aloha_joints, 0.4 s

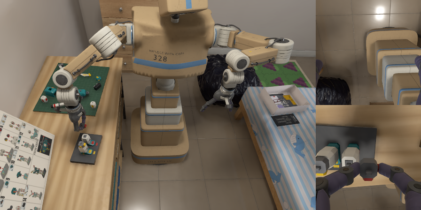R joints 123 -1 129 94 50 30 6, 398 -450 920, -3 0 -100, -99 13 3, 19, tips 0 -16 145, 0 19 146. L joints 115 32 -99 118 -84 19 -95, 345 220 967, 0 0 -100, 0 -100 0, 126, tips 0 75 146, 0 -74 147. Torso joints 469. Base. Camera 943 -171 1784, -61 9 -79, 6 100 7
[2.008, 0.562, -1.732, 2.057, -1.462, 0.330, -1.656, 1.00, 0.000, 0.075, 0.146, 0.000, -0.074, 0.147, 2.143, -0.022, 2.255, 1.637, 0.872, 0.524, 0.101, 0.15, 0.000, -0.016, 0.145, 0.000, 0.019, 0.146, 0.469, 0.000, 0.000, 0.000]

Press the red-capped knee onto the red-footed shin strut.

[2.010, 0.563, -1.730, 2.060, -1.463, 0.332, -1.654, 1.00, 0.000, 0.075, 0.146, 0.000, -0.074, 0.147, 2.042, -0.012, 2.261, 1.445, 0.946, 0.535, 0.274, 0.04, 0.000, 0.023, 0.117, 0.000, -0.037, 0.098, 0.468, 0.000, 0.000, 0.000]
